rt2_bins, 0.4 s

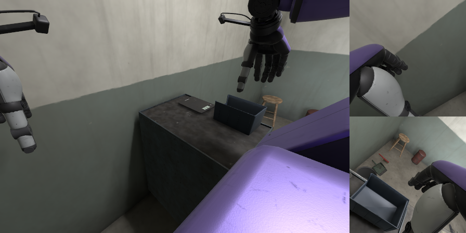R 370 -793 277, 0 0 -100, 0 -100 0, 168, tips 26 -24 213, 37 185 217, 7 189 216, -22 189 210, -49 186 176. L 663 -3 255, 0 0 -100, -100 0 0, 168, tips 26 19 216, 37 -182 218, 7 -183 219, -22 -184 213, -49 -181 180. Camera 125 -63 498, 61 -60 -51, -69 -72 1

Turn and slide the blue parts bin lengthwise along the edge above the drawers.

1 128 128 128 128 128 128 0 128 128 128 128 128 128 128 128 128 128 128 128 128 128 128 128 128 128 128 128 128 0 128 128 128 128 128 128 128 128 128 128 128 128 128 128 128
